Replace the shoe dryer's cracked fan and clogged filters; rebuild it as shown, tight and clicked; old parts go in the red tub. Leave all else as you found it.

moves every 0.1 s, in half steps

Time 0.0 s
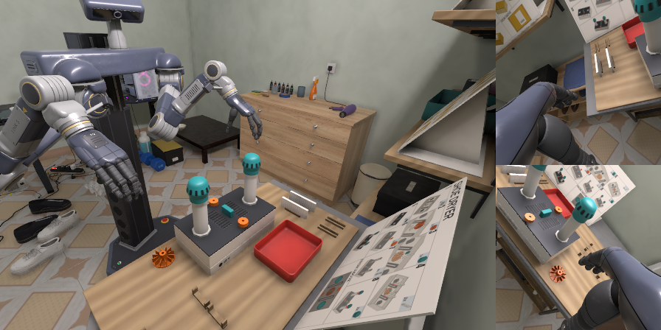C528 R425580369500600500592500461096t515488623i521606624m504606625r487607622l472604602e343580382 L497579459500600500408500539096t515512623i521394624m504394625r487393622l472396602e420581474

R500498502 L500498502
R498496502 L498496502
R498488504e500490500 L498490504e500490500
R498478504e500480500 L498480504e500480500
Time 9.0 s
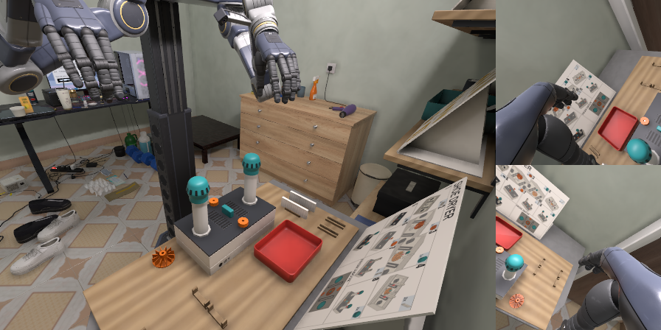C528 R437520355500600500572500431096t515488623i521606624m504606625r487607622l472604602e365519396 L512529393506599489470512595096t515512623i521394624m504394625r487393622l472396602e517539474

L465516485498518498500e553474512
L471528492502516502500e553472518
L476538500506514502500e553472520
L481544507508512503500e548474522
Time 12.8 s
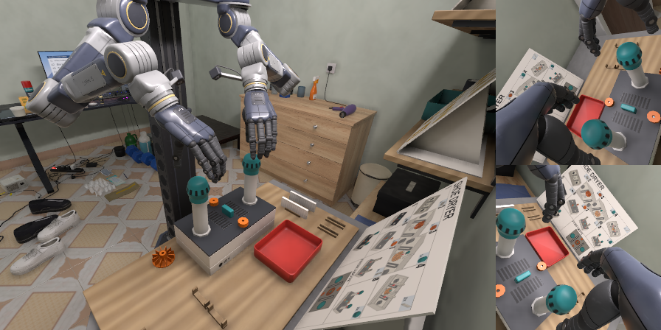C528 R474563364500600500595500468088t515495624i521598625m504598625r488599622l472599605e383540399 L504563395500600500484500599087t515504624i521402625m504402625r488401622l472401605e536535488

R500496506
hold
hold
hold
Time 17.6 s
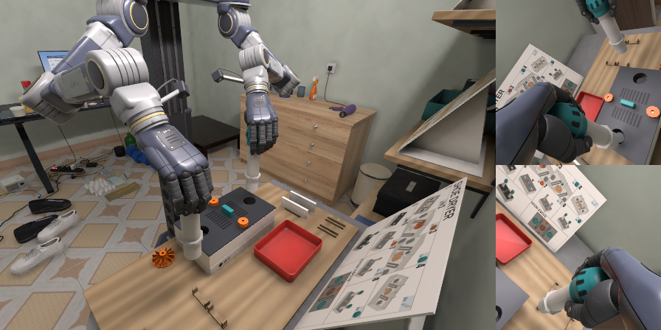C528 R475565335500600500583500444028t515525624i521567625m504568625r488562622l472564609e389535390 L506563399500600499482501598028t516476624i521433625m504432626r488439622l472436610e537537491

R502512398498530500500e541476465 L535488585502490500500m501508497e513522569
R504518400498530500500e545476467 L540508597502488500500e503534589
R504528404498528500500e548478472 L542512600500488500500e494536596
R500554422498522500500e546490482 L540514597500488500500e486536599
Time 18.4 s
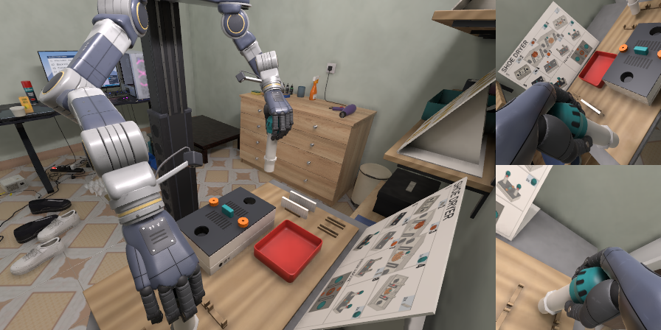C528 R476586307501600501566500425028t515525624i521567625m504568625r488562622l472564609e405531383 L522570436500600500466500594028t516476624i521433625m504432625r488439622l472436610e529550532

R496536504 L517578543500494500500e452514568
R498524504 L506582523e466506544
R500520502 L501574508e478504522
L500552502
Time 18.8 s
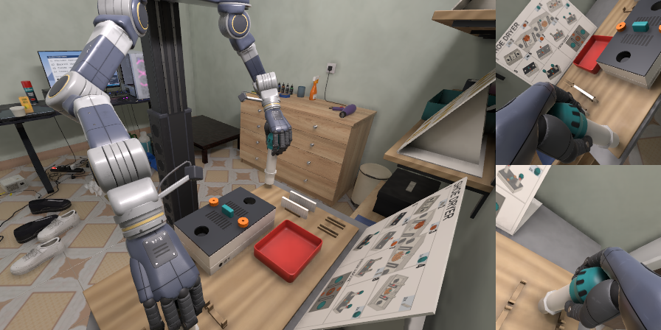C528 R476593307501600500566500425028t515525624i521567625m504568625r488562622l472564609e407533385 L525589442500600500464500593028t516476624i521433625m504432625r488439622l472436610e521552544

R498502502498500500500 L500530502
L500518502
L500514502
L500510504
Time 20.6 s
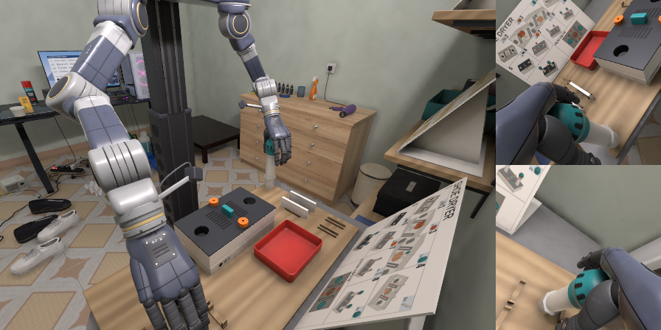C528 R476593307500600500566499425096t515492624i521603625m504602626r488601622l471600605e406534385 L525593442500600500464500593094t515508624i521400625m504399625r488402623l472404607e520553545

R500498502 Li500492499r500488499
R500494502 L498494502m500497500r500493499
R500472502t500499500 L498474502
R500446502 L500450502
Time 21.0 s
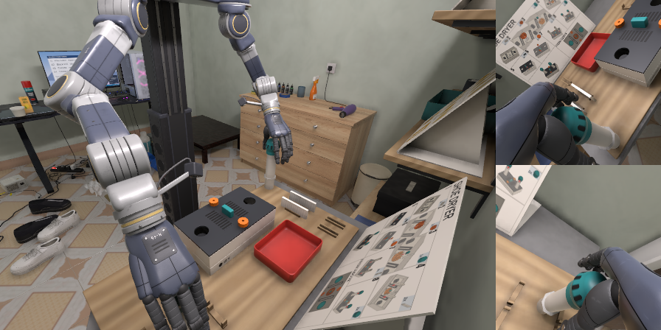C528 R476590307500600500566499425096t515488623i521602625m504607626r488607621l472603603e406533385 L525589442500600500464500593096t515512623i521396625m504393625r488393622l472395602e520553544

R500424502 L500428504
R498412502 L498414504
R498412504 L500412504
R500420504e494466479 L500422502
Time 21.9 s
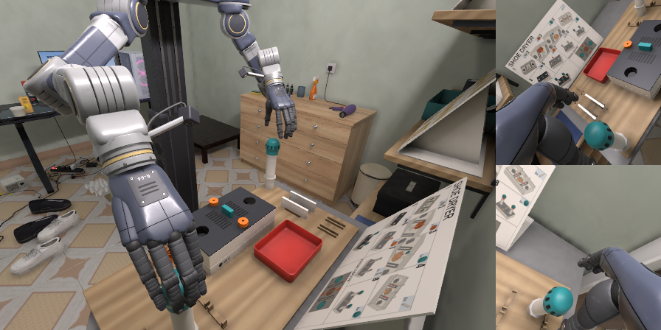C528 R476568307500600500566499425096t515488623i521602625m504607626r488607621l472603603e402526381 L525568442500600500464500593096t515512623i521396625m504393625r488393621l472395602e528551536

hold
Rr500499500
Ri501504499m501500500r500482501l501495502
Ri502504499m502500500r500453490l502470505
Ri502503499r502439461l506442488
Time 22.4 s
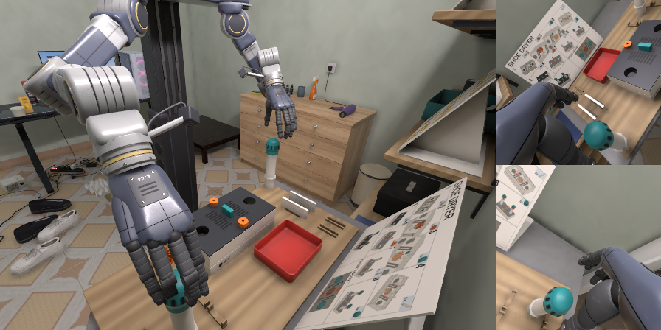C528 R476568307500600500566499425096t515488623i522606624m505607626r487569616l473580610e402526381 L525568442500600500464500593096t515512623i521396625m504393625r488393621l472395602e527551536

Rr503456450l506445459
Ri501500500m501500500r502484462l506472455
hold
Rr500500496l499503491
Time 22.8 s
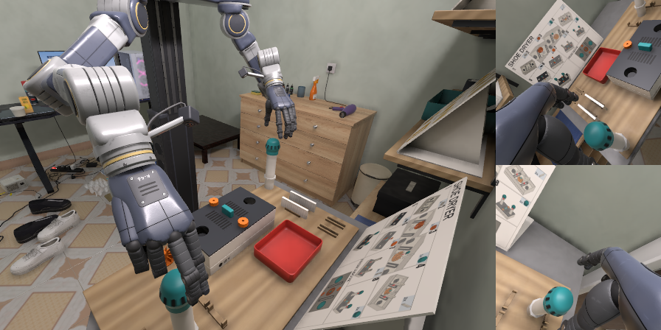C528 R476568307500600500566499425096t515488623i524604625m506607626r490540570l479538563e402526381 L524568442500600500464500593096t515512623i521396625m504393625r488393621l472395602e527551536

Rr500500498l500501496
Rr500500498l500501497
Rr500501497 Li501498499r500508501l500502501
Rr500500498 Li502498499m501500500r500538497l501520507
Rr500500499 Lm502500500r502563471l505551498
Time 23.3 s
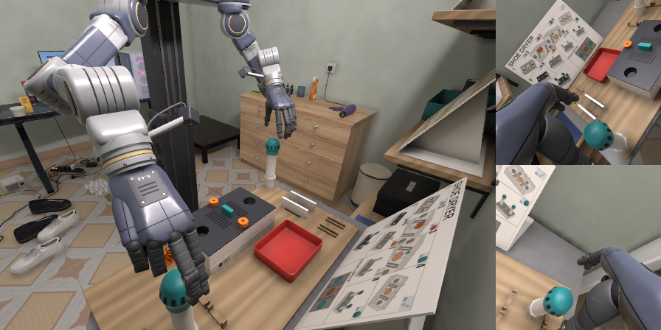C528 R476568307500600500566499425096t515488623i524604625m506607626r490540567l478539560e402526381 L525568442500600500464500593096t515512623i522398625m504393625r488408623l472402605e527551536

Lr502552450l507561471
Li501496499r503524455l504539454
Ll502512464
Ll500499485
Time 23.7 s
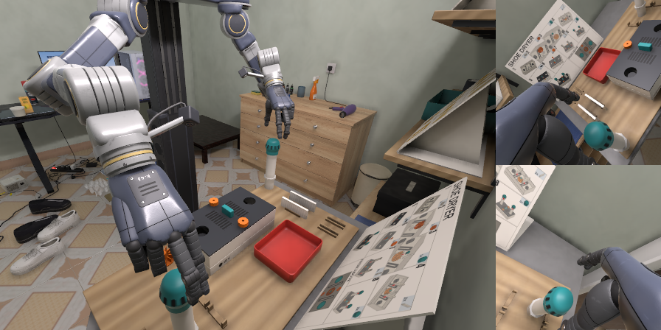C528 R476568307500600500566499425096t515488623i524604625m506607626r490540567l478539560e402526381 L525568442500600500464500593096t515513623i523396625m506393625r490460571l478462565e527551536

Lr500499495l501499494
hold
R500492520500496500500t500508502i500491501m500491500 Lt500486502i500509501m500509500
R500484552500486500500t500511502i500488501m500488500 Lt500482502i500512501m500513500
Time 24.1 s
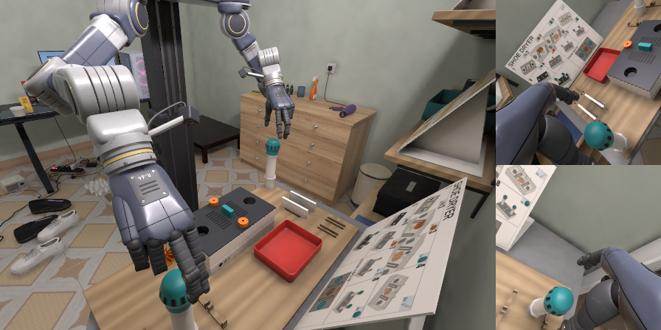C528 R476567309500600500567499425096t515490624i524602626m506604626r490540567l478539560e401526381 L525568442500600500464500593096t516509623i523398625m506396625r490459566l479461560e527551536

R500484580500478500500t500511501i500489500m500489500 Lt499485501i500512500m500512500
R500488596500476500500t500510500i500491500m500489500 Lt499489500i500510499m500512500
R502492604500476500500t500509500i500490500m500488500 Lt500488500i500511500m500512500
R504496607502474500500t500509500i500490500m500488500e468524530 Lt500486500i500512500m500512500
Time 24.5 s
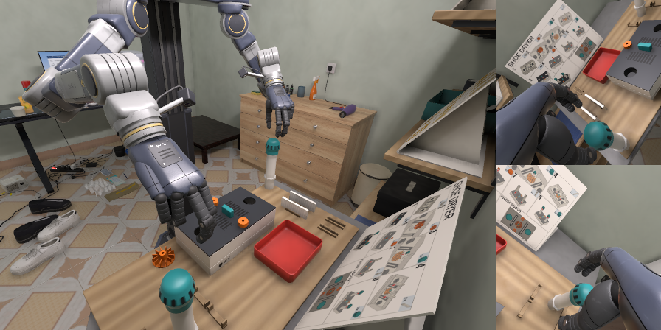C528 R477565328501600499578499438068t515504625i523586626m506588626r490540567l478539560e393533387 L524568442500600500464500593061t515490625i523414625m506413625r490459566l479461560e527551536

R504498607502474502500t500509500i500491500m500489500e470520528 Lt500489500i500512500m500512500
R502498606502474502500t500509500i500496500m500495500e476522528 Lt500502500i500503500m501504500
R502496606502476500500t500498500i500499500m500499500e480524530 Lt501496499i500502500m500503500r500500499l500500499
R502496606502476500500t500503499i500495499m500495499r500501499l501500499e482522531 Lt500499500i500503500m500503500r500501500l500501500
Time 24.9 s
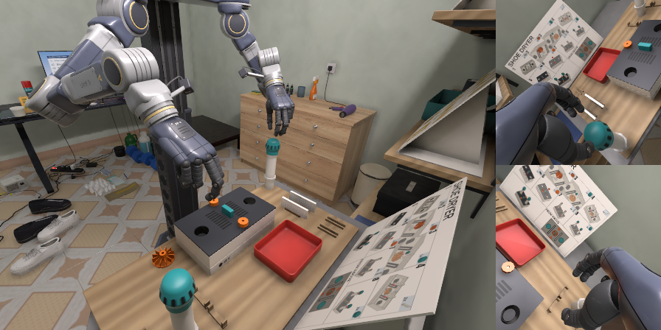C528 R477564350501600499589499453051t515513625i523579626m506579626r490540567l478539560e387538394 L525568442500600500464500593045t515483625i523423625m506422625r490460566l479461559e528551536

R502502606500474500500t500501499i500497499m500498499l501500500e484522531 Lt500496500i500505500m500505500l500500501
R502508606500472500500t500504500i500499500m500499500 Lt500497500i500502500m500502500l500500501
R502518602502470500500t500504500i500499500m500498500 Lt501488498i500505499m500505499r500499498l500499498
R502534596502468500500t501512499i500494500m500494499r500500498l500500498 Lt500497500i500502500m500502500r500499500l500500499
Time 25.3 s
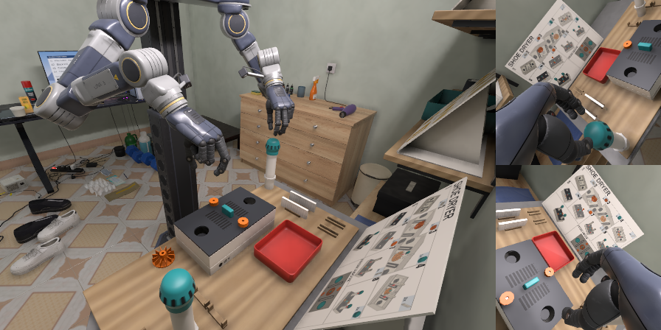C528 R478566373501600499596499473046t515516625i523576625m506576625r490541566l479539559e384544402 L524568442500600500464500593033t516476624i523428625m506427625r490460566l479461559e528551536

R501554584502468502500t500503500i500499500m500499500r500499500l500499500 Lt499503500i501500500
R500570570502466500500t500498500i500503500m500503500r500500501l500500501e489520539 Lt499506501m500499501l500500501
R500584552500468500500i500504500m500504501e487514533 Li500499500
R499594532500470500500e494510526
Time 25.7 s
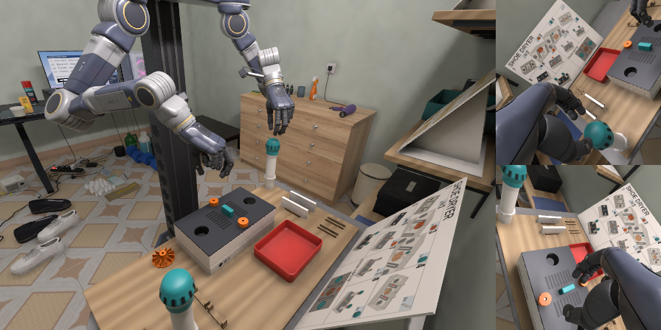C528 R478581388500600500600500497043t515518624i524576625m506576625r490540566l479539560e381548411 L525568442500600500464500593035t515478624i524428625m506428626r490459566l478461559e528551536

R499592518500474500500
R499580508500480500500
R498554502500486500500
R498522502
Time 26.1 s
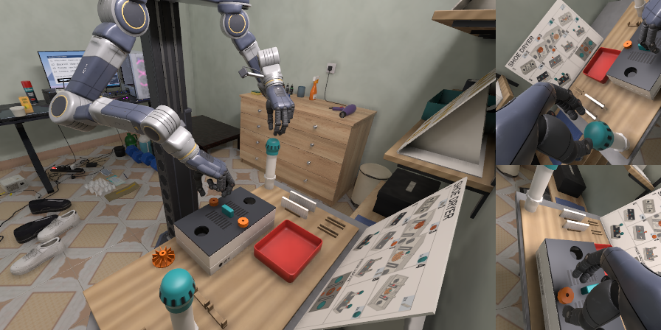C528 R478598390500600500599500513044t515517624i524576625m506576625r490540566l479539560e382550414 L525568442500600500464500593036t515479625i524428625m506428626r490459566l478461559e528551536

hold
hold
R498512502t500505500i500496500m500495500
R500526502t500506500i500495500
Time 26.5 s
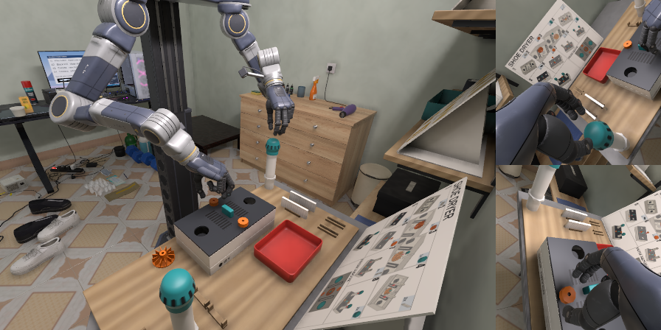C528 R478600390500600500599500514042t515518624i524575625m506575626r490540566l479539560e382550414 L525568442500600500464500593036t515479625i524428625m506428626r490459566l478461559e527551536

R500526502m500495500
R498520502500498500500t500504500i500495500m500495500
R498510502t500504500i500496500m500495500
R500502502500496500500i500495500m500494500
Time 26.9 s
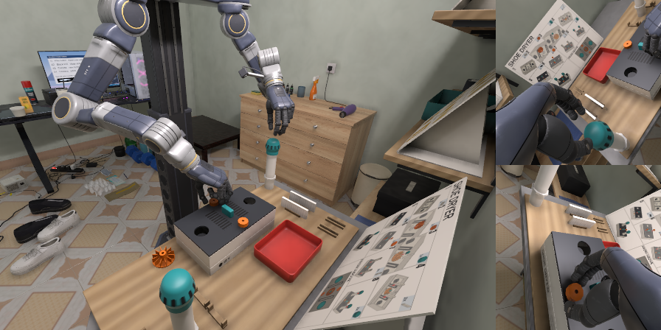C528 R478605390500600500599500515029t515525624i524569625m506568626r490540566l479539560e382551415 L525568442500600500464500593036t515479625i524428625m506428626r490459566l478461559e528551536

R500500502500496500500t500504500i500495500m500494500
R498500500500494500500t500504500i500495500m500494500
R498498500500488500500t500499500i500495500m500499500
R498500502500476500500i500497500m500500499
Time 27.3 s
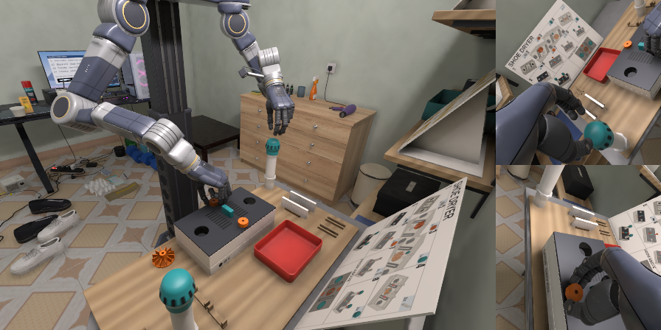C528 R478605390500600500598500520023t516526625i524564626m506564626r490540566l479539560e383550413 L525568442500600500464500593036t515479625i524428625m506428626r490459566l478461559e527551536

R498502502500444502500t500507498i500497499m500495498r500500499l500500499
R496500502500414500500t500514497i499494498m500492497r500500497l500500497
R498498502500400500500t501518495i499492497m500490496
R498498502500398500500r500500497l501500497
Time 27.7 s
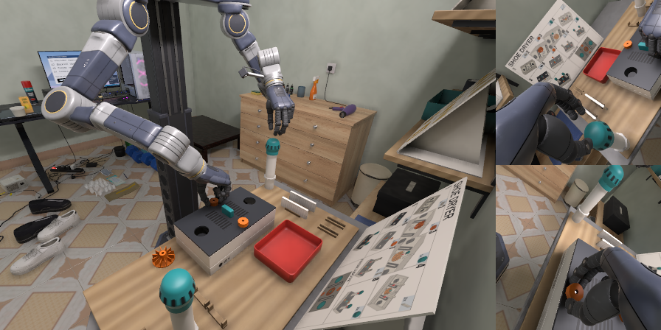C528 R478605390500600500572501569020t516528624i524563625m506563625r490540564l479539557e392543398 L525568442500600500464500593036t515479625i524428625m506428626r490459566l478461559e527551536

R498498502500398500500m499490496r500500497e590454427
R500496502502398500500r500500497l501501498
R500496502500398500500t500514496i498493498m500491497r500500497l500501498
R500496502500406498500t500510498i498495499m501493498r500500497l500500498e591464471
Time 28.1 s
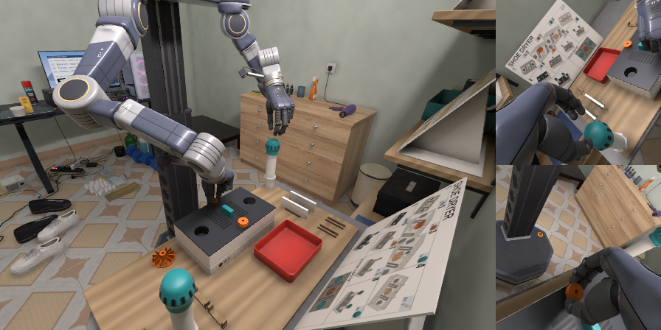C528 R478605390500600500503500600019t517529624i524563625m506563625r490540560l479540555e412534385 L525568442500600500464500593036t515479625i524428625m506428626r490459566l478461559e527551536

R500496502500442500500t499511497l500500498
R500496502500480500500r500501497l500501498
Rt498513497i499493498m500492497
Rt498514496l500501499
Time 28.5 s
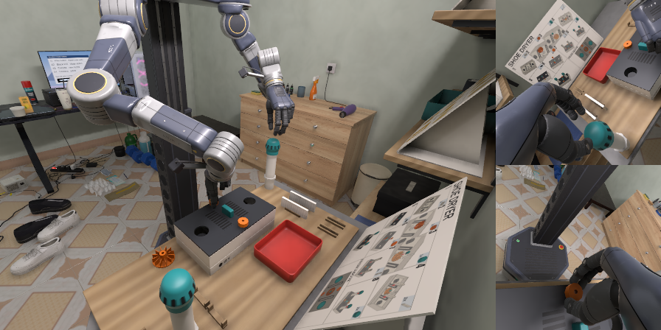C528 R478605390500600500477500597020t517528624i524563626m506563626r490541557l479541552e418531383 L525568442500600500464500593036t515479625i524428625m506428626r490459566l478461559e528551536

Rt498509498i499495499m500494498
R500498502500502500500t500503499i499499499m500498499
R500498502500504500500t500499500i500501500m500501500r500500501
R500498502500508500500t500498500i500502500m500502500l500499501
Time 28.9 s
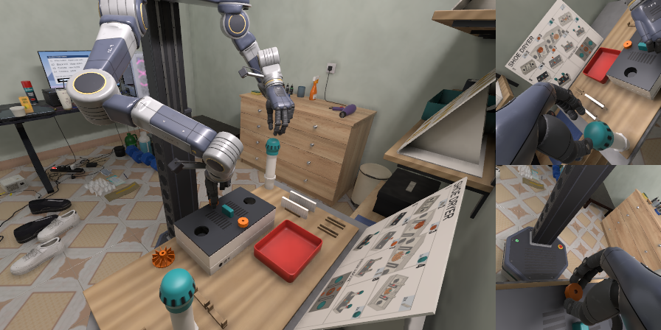C528 R478605390500600500479500598022t517527624i524564626m506564626r490541557l478541552e418531383 L525568442500600500464500593036t515479625i524428625m506428626r490459566l478461559e528551536

R498498502500514500500t500497500i500503500m500503500
R498498502500540500500t500496500i500504500m500504500
R498498502498568500500t499490500i500511500m500512500r500499502l500500502e438522517
R498498502498580500500t499493500i500509500m500510499r500498503l500500503
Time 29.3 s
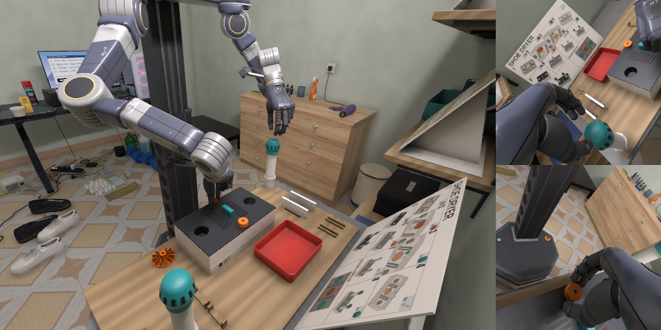C528 R478605390500600500501500600030t517523624i524568626m506568626r491541558l478540553e410534385 L525568442500600500464500593036t515479625i524428625m506428626r490459566l478461559e527551536

R496498504500582500500t498496500r500499506l500499503
R498498502500582500500t499499500l500500502e424532544
R500498502500576500500l500500502
R500498502500548500500r500500502
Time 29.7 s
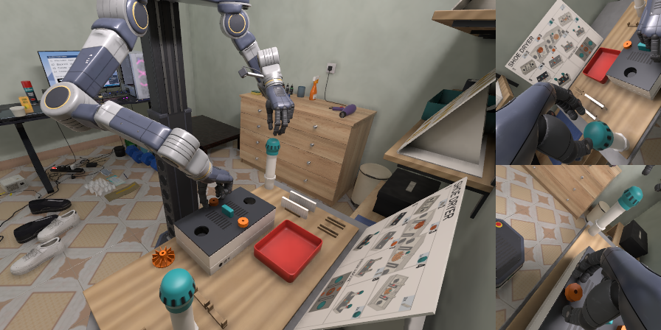C528 R478604390500600500564500577045t515517624i524576626m506577625r491540564l478540556e394541395 L524568442500600500464500593036t515479625i524428625m506428626r490459566l478461559e527551536

Rl500500502
R500498502500502500500r499501502l501499503
hold
R502500504
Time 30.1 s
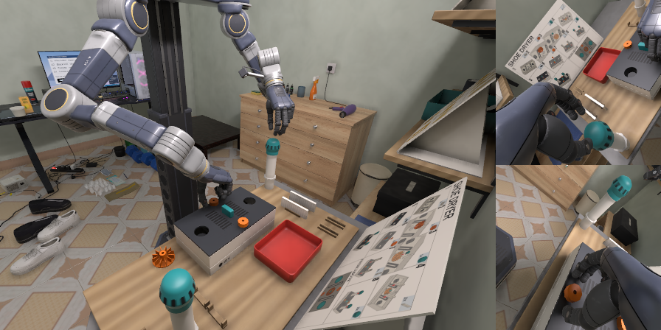C528 R478604390500600500570500572045t515517624i524576626m506577625r490540566l478539559e392542396 L525568442500600500464500593036t515479625i524428625m506428626r490459566l478461559e527551536

R511502511
R521504518
R525502512
R524500504
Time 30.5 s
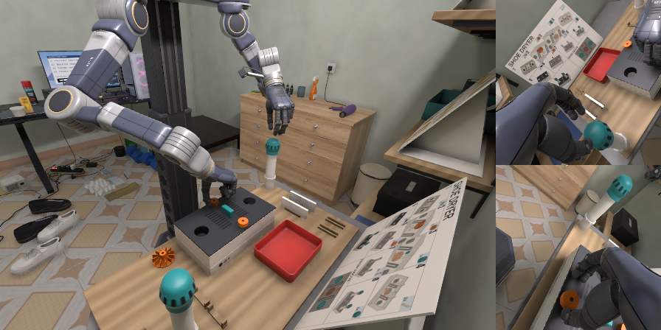C528 R482605392499600500569500572049t516513625i524576626m506577625r490540567l479539560e395543396 L524568442500600500464500593036t515479625i524428625m506428626r490459566l478461559e527551536

R526500506500500498500t499505500
R527498516t498508499e519498489
R522498530t499510499
R511498537t502511499
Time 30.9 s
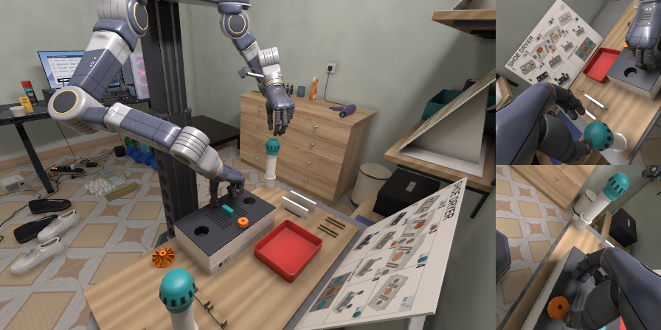C528 R487605394500600500569500572049t511513624i524576626m506577625r490540567l479539560e399543394 L525568442500600500464500593036t515479625i524428625m506428626r490459566l478461559e528551536

R493498540t505510500
R477498532
R467498515t506501500
R466498497t502497500
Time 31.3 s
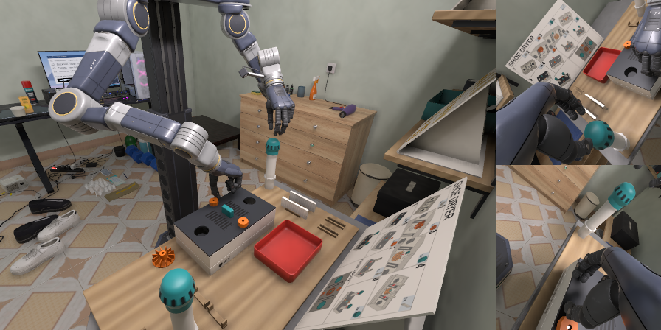C528 R484605400500600500569500572038t516524624i524576626m506577625r490540567l479539560e394545398 L525568442500600500464500593036t515479625i524428625m506428626r490459566l478461559e528551536

R473500482t500494500
R484500475t498493501
R495500467t497491501
R505500468t494490501
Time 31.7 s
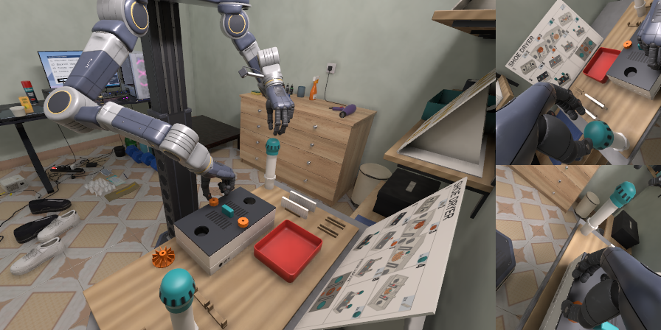C528 R480604396500600501569499572040t522522624i524576626m506577625r490540567l479539560e392544398 L525568442500600500464500593036t515479625i524428625m506428626r490459566l478461559e528551536

R518500475t491491501
R527500484t489495500
R530498498t490501499e527490482
R529498514t493505499
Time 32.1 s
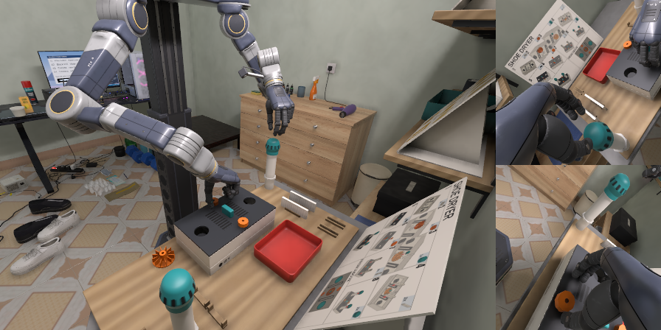C528 R484605392500600501570500572051t512511624i524576626m506577625r490540567l479539560e397543395 L525568442500600500464500593036t515479625i524428625m506428626r490459566l478461559e528551536

R520498528t498505500
R507498535t501506500
R491496533t503505500
R478498528t506506500
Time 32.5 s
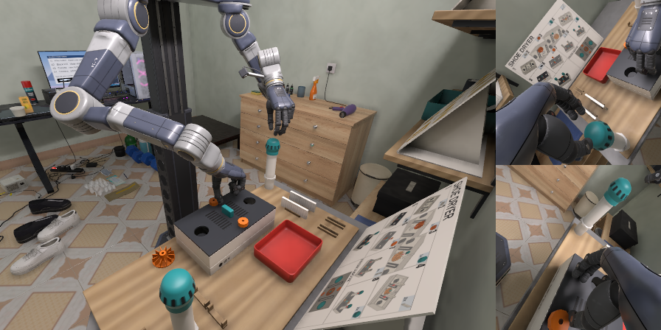C528 R487605397500600500569500572047t506515624i524576626m506577625r490540567l479539560e398544396 L525568442500600500464500593036t515479625i524428625m506428626r490459566l478461559e527551536

R469500514t509502501
R464502497t510498501
R469502482t508495501
R478502472t505492501
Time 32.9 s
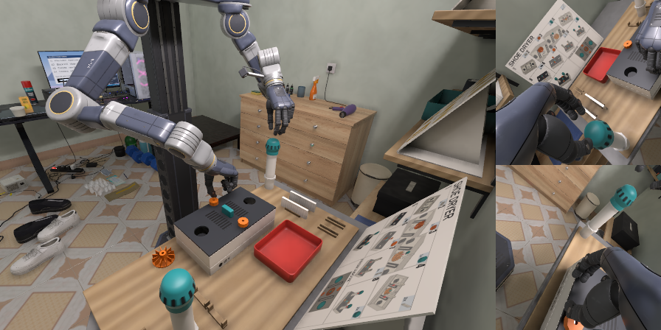C528 R481604399501600500569499572037t517525624i524576626m506577625r490540567l479539560e393544398 L525568442500600500464500593036t515479625i524428625m506428626r490459566l478461559e527551536

R491502465t501490501
R505500466t497490501
R516500475t494491501
R525498484t492495500
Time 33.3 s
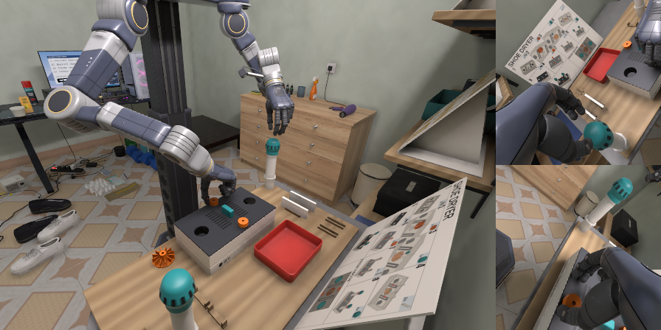C528 R481605393500600501570500572050t522512625i524576626m506577625r490540567l479539560e394543396 L524568442500600500464500593036t515479625i524428625m506428626r490459566l478461559e527551536

R530498498t491501500e525492482
R529498512t492505500
R520498528t494508500
R509498535t498511499
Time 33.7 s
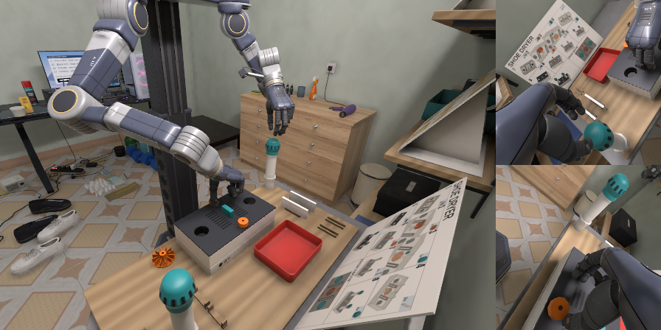C528 R487605394500600500569500572053t510508625i524576626m506577625r490540567l479539560e398543394 L525568442500600500464500593036t515479625i524428625m506428626r490459566l478461559e528551536

R493498536t502511499
R479498532t507510500
R469498518t510506500
R464500497t510500501
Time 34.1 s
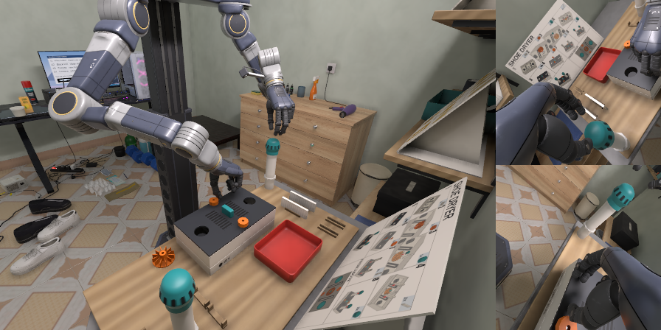C528 R484604400500600500569500572038t512524623i524576626m506577625r490540567l479539560e395544397 L525568442500600500464500593036t515479625i524428625m506428626r490459566l478461559e527551536

R469500482t506497501
R480502472t503494501
R493502467t501492501
R505500468t497490501
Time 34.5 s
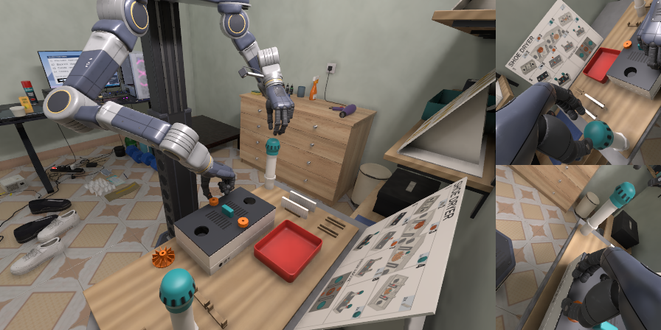C528 R480604396500600500569499572038t522524623i524576626m506577625r490540567l479539560e392544398 L524568442500600500464500593036t515479625i524428625m506428626r490459566l478461559e528551536

R518500475t494490501e522488478
R527500482t490492501
R532500497t489498500
R531498510t488504500
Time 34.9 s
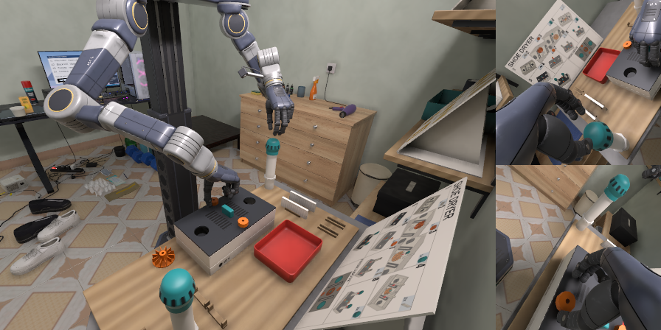C528 R484605392500600500570500572054t518507625i524576626m506577625r490540567l479539560e397542394 L524568442500600500464500593036t515479625i524428625m506428626r490459566l478461559e528551536

R522496526t492508500
R511496537t496510500
R493498536t501509500
R478498530t505508500
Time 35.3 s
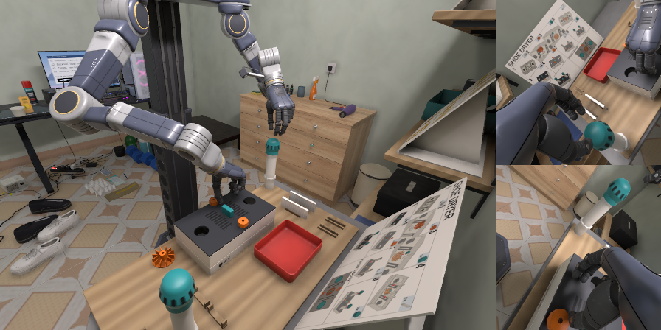C528 R487604397500600500569500572046t505516624i524576626m506577625r490540567l479539560e398543395 L525568442500600500464500593036t515479625i524428625m506428626r490459566l478461559e528551536

R467500515t508506500
R464500497t510500500
R469502484t509495501
R480502472t506491501
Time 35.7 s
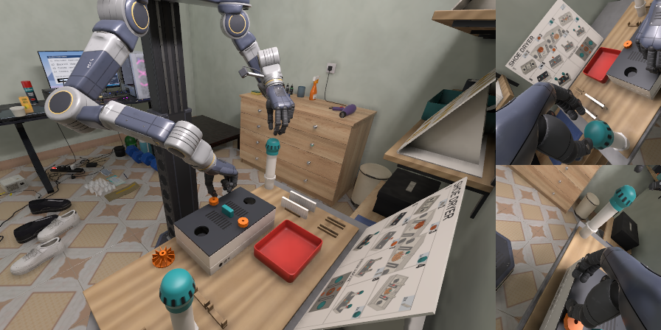C528 R481604399501600500569499572035t516527623i524576626m506577625r490540567l479539560e392544398 L525568442500600500464500593036t515479625i524428625m506428626r490459566l478461559e528551536

R493502465t502489502
R501502466t498488502e512488481
R495502467t494489501
R486502471t491493500
